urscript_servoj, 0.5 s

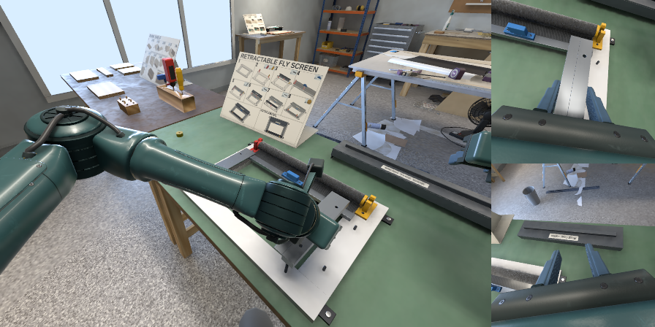R joints 33 85 -19 130 -129 83 65, 455 -420 201, 69 -32 -65, -42 -91 1, 44. L joints 92 8 -101 113 -133 63 75, 399 -133 78, 48 -46 -75, -70 -71 0, 45. Torso joints 368. Base. Head 2 38. Camera 116 3 449, 79 3 -61, 4 -100 0
servoj([0.5738, 1.4787, -0.3318, 2.2653, -2.2598, 1.4417, 1.1269]) # right
rq_move(153) # right
servoj([1.6056, 0.1389, -1.7642, 1.9775, -2.3226, 1.1017, 1.3033]) # left
rq_move(151) # left
set_torso([0.368])
set_base([0.000, 0.000, 0.0000])
set_head([0.0404, 0.6579])

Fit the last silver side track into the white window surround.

servoj([1.5650, 0.1417, -1.7938, 1.9609, -2.3849, 1.0898, 1.3150]) # left
rq_move(174) # left
set_base([0.000, 0.000, 0.0002])
